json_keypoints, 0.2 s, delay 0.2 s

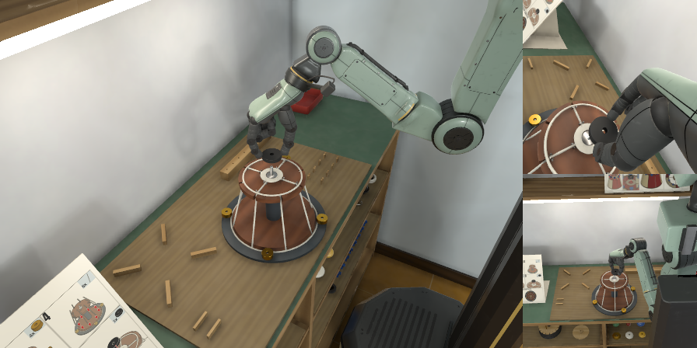R 486 204 241, -6 6 -100, 80 60 -1, 25, tips 20 27 148, 20 87 150, 8 54 75, -13 52 67. Base. Camera 105 840 779, 42 -65 -63, -86 -51 -5
{"arm": {"points": [493.5, 197.2, 360.5, 468.5, 190.7, 241.2, 504.4, 217.6, 240.6], "thumb": [19.8, 26.8, 148.3], "index": [19.5, 87.5, 149.9], "middle": [7.9, 54.0, 75.4], "ring": [-13.4, 52.2, 67.5]}, "base": [0.0, 0.0, 0.000]}

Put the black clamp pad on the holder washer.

{"arm": {"points": [492.2, 203.0, 343.4, 473.0, 202.0, 224.0, 496.4, 220.4, 223.8], "thumb": [19.6, 33.9, 147.0], "index": [20.2, 79.3, 148.7], "middle": [7.9, 53.2, 76.0], "ring": [-13.4, 52.3, 67.5]}}
